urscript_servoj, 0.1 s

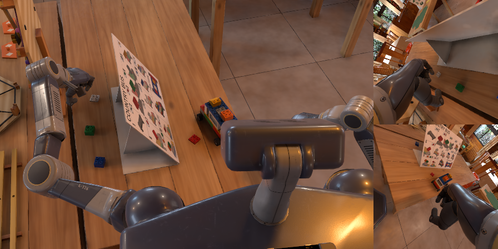R joints 68 63 -52 125 87 -98 -2, 362 -198 203, 0 0 -100, 66 75 0, 7, tips 18 31 107, 18 63 107, 7 43 74, -10 40 66, -21 39 60. L joints 53 87 -68 46 93 -72 -49, 641 436 191, 9 12 -99, -81 59 0, 28, tips 16 -17 107, 16 -76 108, 6 -44 74, -10 -40 66, -21 -39 59. Torso joints 484. Base. Camera -291 181 1129, 64 -6 -77, -10 -99 0
servoj([1.1880, 1.0982, -0.9091, 2.1889, 1.5169, -1.7140, -0.0298]) # right
rq_move(237) # right
set_thumb([0.018, 0.031, 0.107]) # right
set_index([0.018, 0.063, 0.107]) # right
set_middle([0.007, 0.043, 0.074]) # right
set_ring([-0.010, 0.040, 0.066]) # right
set_little([-0.021, 0.039, 0.060]) # right
servoj([0.9172, 1.5218, -1.1790, 0.7948, 1.6272, -1.2584, -0.8637]) # left
rq_move(181) # left
set_thumb([0.016, -0.017, 0.107]) # left
set_index([0.016, -0.076, 0.108]) # left
set_middle([0.006, -0.044, 0.074]) # left
set_ring([-0.010, -0.040, 0.066]) # left
set_little([-0.021, -0.039, 0.059]) # left
set_torso([0.484])
set_base([0.000, 0.000, 0.0000])

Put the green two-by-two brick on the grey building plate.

set_middle([0.006, 0.044, 0.075]) # right
set_little([-0.021, 0.039, 0.059]) # right
servoj([0.9289, 1.4465, -1.2078, 0.8238, 1.5545, -1.1728, -0.7310]) # left
rq_move(180) # left
set_middle([0.006, -0.043, 0.073]) # left
set_ring([-0.010, -0.040, 0.065]) # left
set_base([0.000, 0.000, -0.0001])
